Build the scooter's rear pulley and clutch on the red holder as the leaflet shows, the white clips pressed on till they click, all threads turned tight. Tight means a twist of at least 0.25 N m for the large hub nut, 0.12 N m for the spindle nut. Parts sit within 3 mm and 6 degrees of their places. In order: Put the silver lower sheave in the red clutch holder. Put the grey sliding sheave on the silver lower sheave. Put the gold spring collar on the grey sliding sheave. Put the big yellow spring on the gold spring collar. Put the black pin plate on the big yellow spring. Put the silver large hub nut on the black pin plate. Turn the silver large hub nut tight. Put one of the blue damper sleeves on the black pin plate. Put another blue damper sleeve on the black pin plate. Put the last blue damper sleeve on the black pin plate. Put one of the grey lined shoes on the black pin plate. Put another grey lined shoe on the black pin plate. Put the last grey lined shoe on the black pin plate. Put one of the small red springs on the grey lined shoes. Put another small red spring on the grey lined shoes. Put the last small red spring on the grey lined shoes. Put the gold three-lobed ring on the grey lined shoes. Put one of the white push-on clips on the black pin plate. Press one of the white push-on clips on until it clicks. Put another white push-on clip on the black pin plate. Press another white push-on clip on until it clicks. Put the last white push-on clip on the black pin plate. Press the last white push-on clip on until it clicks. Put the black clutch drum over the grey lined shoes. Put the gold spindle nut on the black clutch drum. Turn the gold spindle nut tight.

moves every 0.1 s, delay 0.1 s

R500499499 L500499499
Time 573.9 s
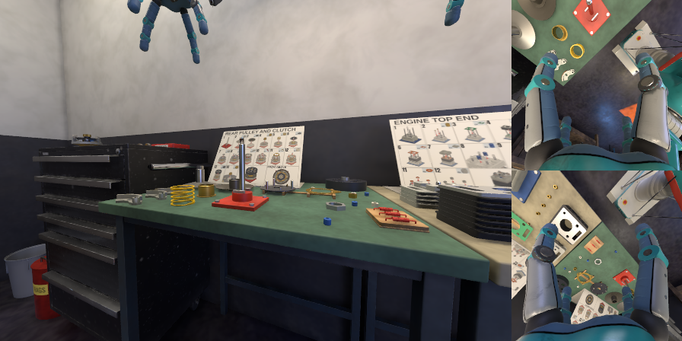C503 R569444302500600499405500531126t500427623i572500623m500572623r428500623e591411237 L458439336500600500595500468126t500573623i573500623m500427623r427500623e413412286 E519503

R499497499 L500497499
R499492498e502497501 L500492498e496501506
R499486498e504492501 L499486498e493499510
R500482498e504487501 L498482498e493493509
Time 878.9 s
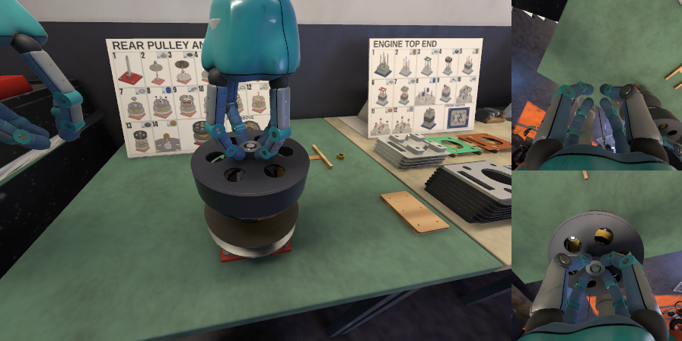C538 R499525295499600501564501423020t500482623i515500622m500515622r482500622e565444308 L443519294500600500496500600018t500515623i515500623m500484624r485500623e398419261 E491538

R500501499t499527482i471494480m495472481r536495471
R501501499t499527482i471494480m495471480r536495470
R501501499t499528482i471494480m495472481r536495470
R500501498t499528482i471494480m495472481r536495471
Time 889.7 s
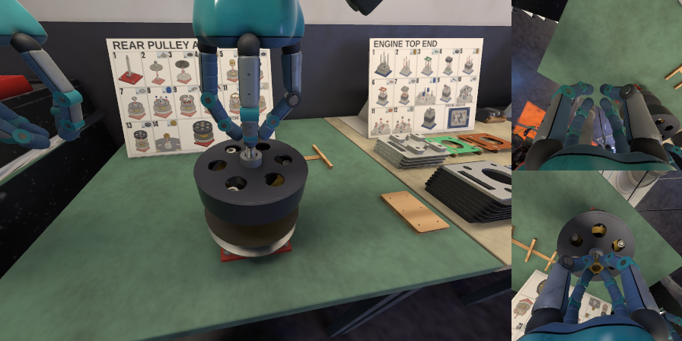C538 R498520295500600500400500497015t500486623i514500623m500514623r485500623e567449309 L443519294500600500496500600018t500515623i515500623m500484624r485500623e398419261 E491538

hold
R500499500
R500501500
R501502500499500500500
R501502499
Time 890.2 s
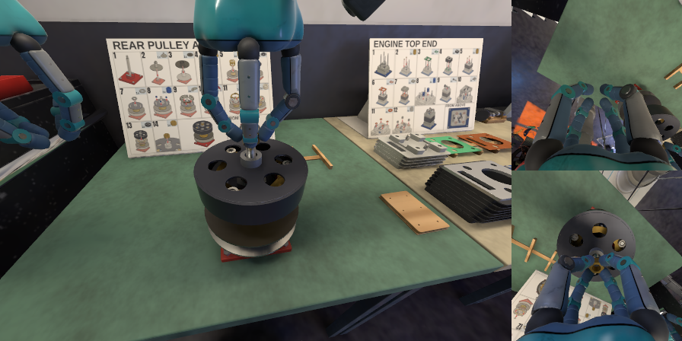C538 R498521295500600500400500497015t500486623i514500623m500514623r485500623e567449309 L443519294500600500496500600018t500515623i515500623m500484624r485500623e398419261 E491538

R500502499500500500500
R500503499
R500504499
R500504499
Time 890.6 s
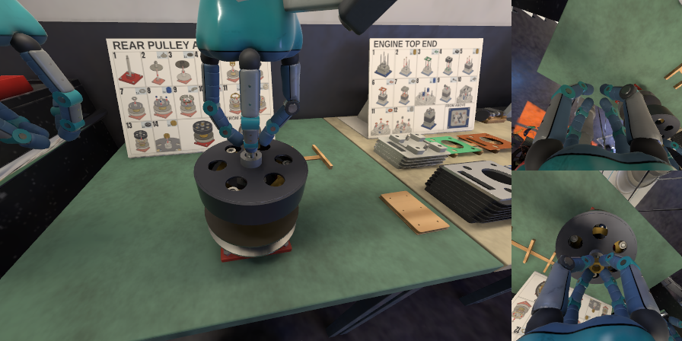C538 R499522295500600500400500497015t500486623i514500623m500514623r485500623e567451310 L443519294500600500496500600018t500515623i515500623m500484624r485500623e398419261 E491538

R500503499
hold
hold
R500499500500511500500t500511495i484499492m500484492r515499492
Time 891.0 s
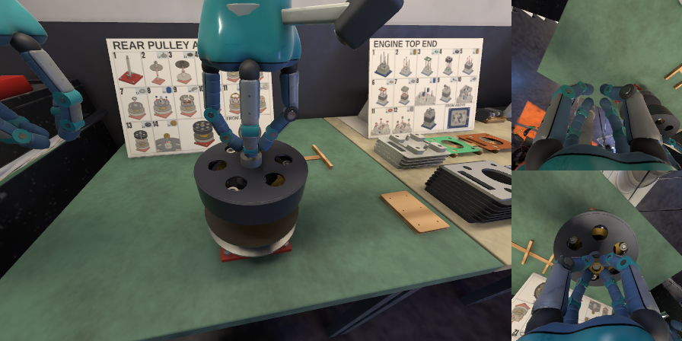C538 R498524295500600500400500497015t500486623i514500623m500514623r485500622e567452310 L443519294500600500496500600018t500515623i515500623m500484624r485500623e398419261 E491538

R500499500500525500500t500513493i481499489m500481489r518499489e499495499
R500499499500541500500i481499489m500480489r518499489
R500499499500553500500t500514492i480499489r518499489
R500499500500558500500i481499489r518499490
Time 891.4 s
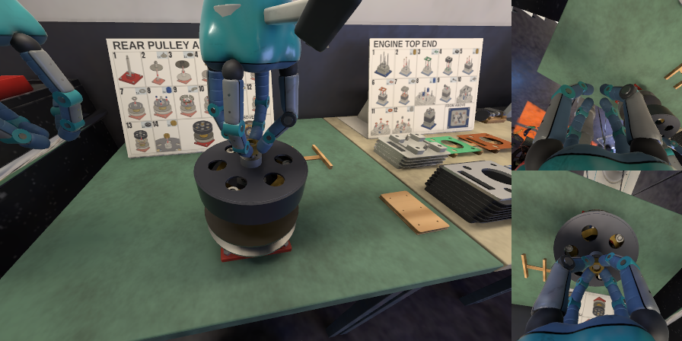C538 R498524295500600500409500541014t500486623i513500623m500514623r485500622e566450310 L443519294500600500496500600018t500515623i515500623m500484624r485500623e398419261 E491538

R500499500500559500500t500509495i486499493m500486493r513499493e496493498
R500499500500559500500i486499493r512499493
R500499500500559500500t500510495i485499493r513499493
R500499500500560500500i486499493r513499493
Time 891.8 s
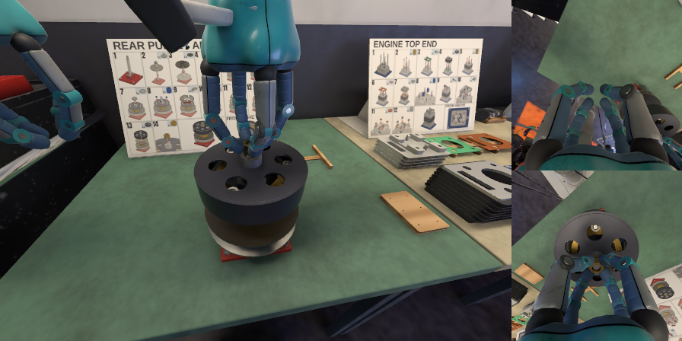C538 R498524295499600500474500597015t500486623i514500623m500514623r485500622e566448309 L443519294500600500496500600018t500515623i515500623m500484624r485500623e398419261 E491538

R500499500499560500500i486499493m501486493r513499493e497492498
R500499500499559500500i486499493m501486493r513499493
R500499500500559500500
R500499500500559499500
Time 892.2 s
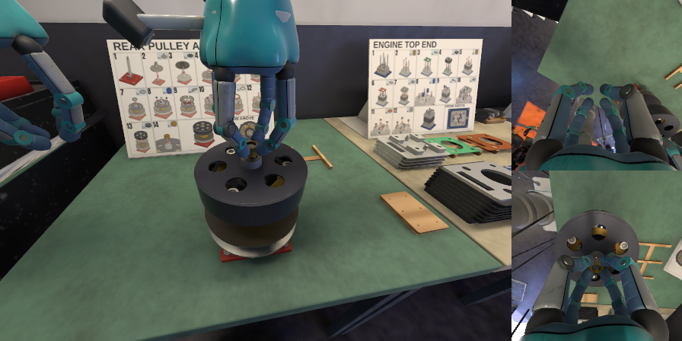C538 R498524295500600500559500581015t500486623i513500623m500514623r485500622e565445308 L443520294500600500496500600018t500515623i515500623m500484624r485500623e398419261 E491538

R500499500500560500500i486499493m501486493r513499493
R500499500500559500500i486499493m501486493r513499493e497491497
R501499500500559500500t500511494i485499492m501484492r515499492
R501499500500559500500t500513493i483499490m501482490r517499490
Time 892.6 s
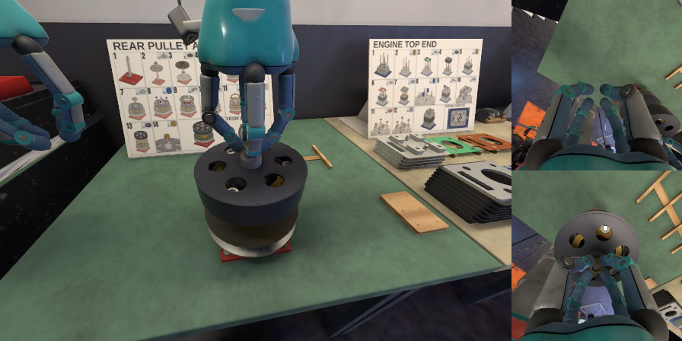C538 R498524296500600500600500505015t500486623i513500623m500514623r485500622e563442307 L443520294500600500496500600018t500515623i515500623m500484624r485500623e398419261 E491538

R501499500500559500500t500514492i481499489m501481489r519499489e496490496
R501499500499560500500i481499489r519499489
R500499500499560500500i481499489r519499489
R501499500500560500500t500513493i481499489r519499489e493488494
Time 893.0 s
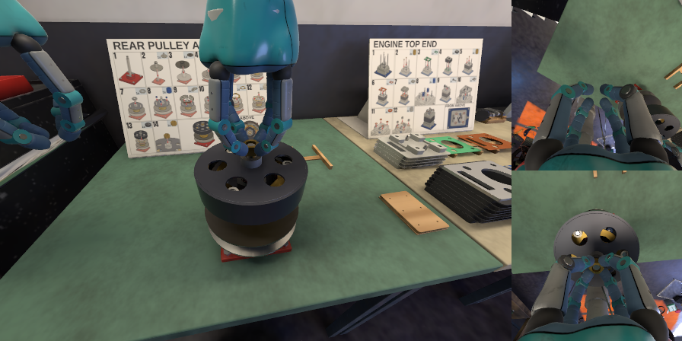C538 R499524296500600500566500425014t500486623i513500623m500514623r485500622e562437306 L443519294500600500496500600018t500515623i515500623m500484624r485500623e398419261 E491538

R500499500500559500500i481499489r519499489
R500499500500559500500i481499489r519499489
R500499500500559500500i481499489r518499489
R500499500500558500500i481499489r518499489
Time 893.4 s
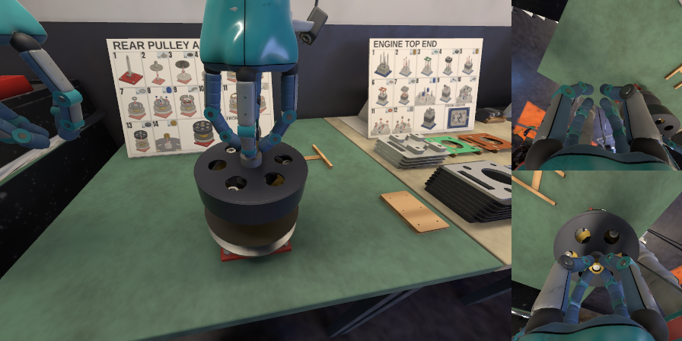C538 R499524295500600500484500401014t500486623i513500623m500514623r485500622e559432303 L443519294500600500496500600018t500515623i515500623m500484624r485500623e398419261 E491538

R500499500500556500500i481499489r518499489e491486492
R500499500500545500500i481499489r518499490
R500499500500533500500i481499489r518499490
R501499501500518500500i481499489r518499490
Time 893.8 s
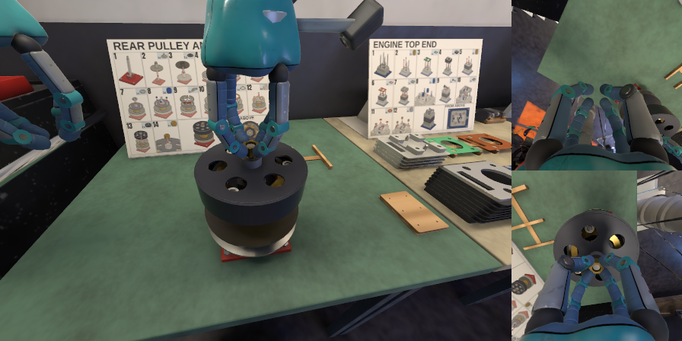C538 R499524295500600500421500438014t500486623i513500623m500514623r485500622e556427300 L443519294500600500496500600018t500515623i515500623m500484624r485500623e398419261 E491538

R501499501500506500500i481499489r518499490
Ri481499489m501480489r518499490
Ri481499489m501480489r518499490
R500499500500500500500i481499489m501480489r518499490
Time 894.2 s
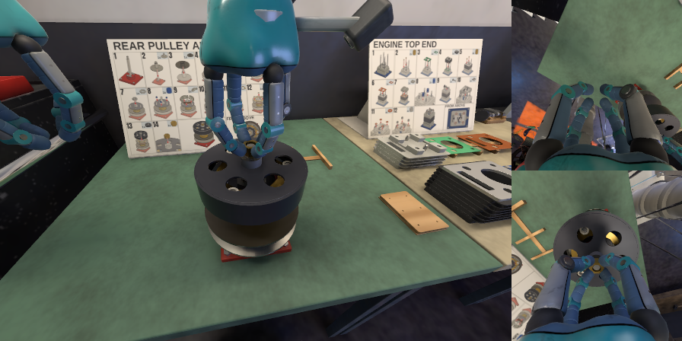C538 R499524295500600500415500447014t500486623i513500623m500514623r485500622e555426299 L443519294500600500496500600018t500515623i515500623m500484624r485500623e398419261 E491538

Ri481499489m501480489r518499490
Ri481499489m501480489r518499490
Ri481499489m501480489r518499490
R500499499500500500500i481499489m501480489r518499490
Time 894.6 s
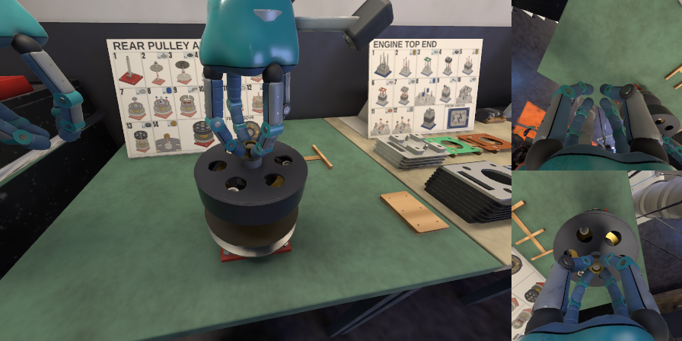C538 R499524295500600499415500448014t500486623i513500623m500514623r485500622e555426299 L443519294500600500496500600018t500515623i515500623m500484624r485500623e398419261 E491538

Ri481499489m501480489r518499490
Ri481498489m501480489r518499490
Ri481498489m501480489r518499490
Ri482499489m501481489r517499490
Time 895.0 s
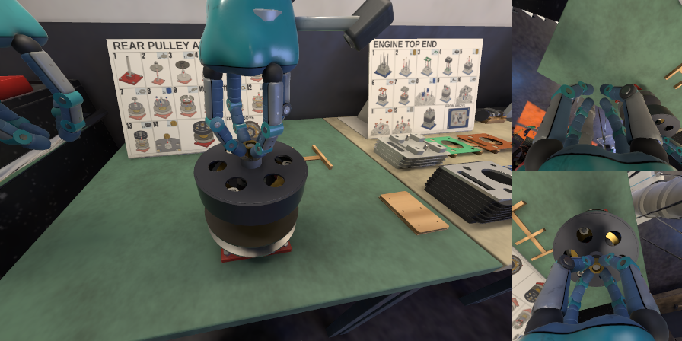C538 R499524295500600499415500448014t500486623i513500623m500514623r485500622e555426299 L443519294500600500496500600018t500515623i515500623m500484624r485500623e398419261 E491538

R500499500500498500500t500506497i491499496m500491496r509499496
R501499500500494500500t500499500i500500501m500500501r500500501
R501499501501484500500t500498500i501500500m500502500r498500500
R501499500501471500500t500497500i502500500m500503500r497500500
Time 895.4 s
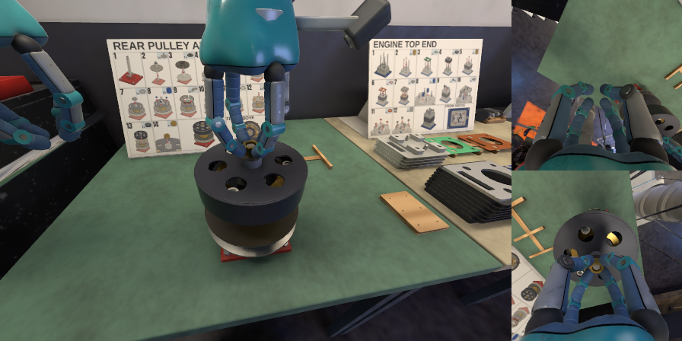C538 R499524295500600499419500442017t500485623i515500624m500515624r484500623e556426300 L443519294500600500496500600018t500515623i515500623m500484624r485500623e398419261 E491538

R501499500500458500500t500496500i503500499m500503499r496500499
R500499500500448500500i503500499m500503499
R500499499500443500500r497500500
R500498498500441500500r500500501
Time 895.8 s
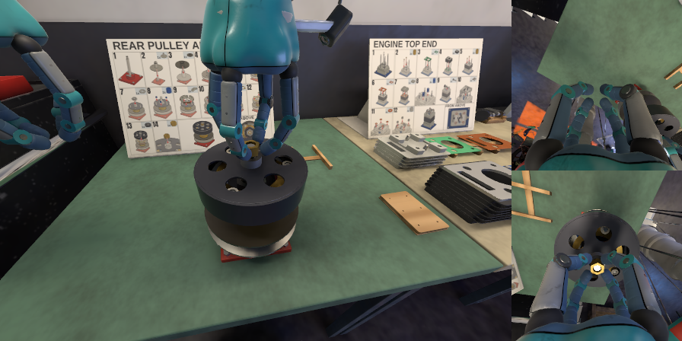C538 R499524295500600500472500404024t500481623i518500623m500519623r481500622e558431302 L443519294500600500496500600018t500515623i515500623m500484624r485500623e398419261 E491538

R500498499501441500500t500499500i503500500m500502500r501500500
R500499499501441501500i502500500r501500500e505509504
R500499499500441500500t500499500r499500500
R500498499500440500500
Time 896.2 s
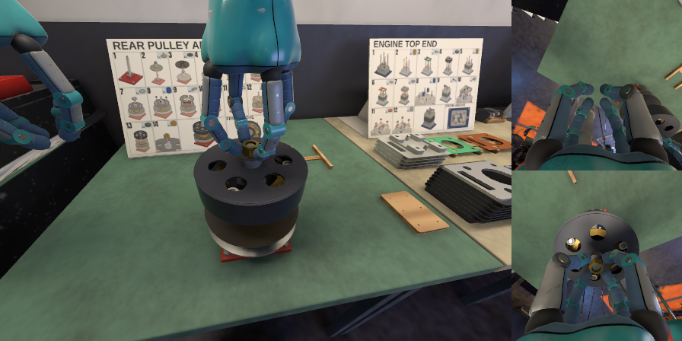C538 R499524295500600500557500418027t500480623i520500623m500520623r481500623e561436305 L443519294500600500496500600018t500515623i515500623m500484624r485500623e398419261 E491538

R501499499500440500500
R501499499500441500500e503507503
R500498499500441500500
R499498499500441501500
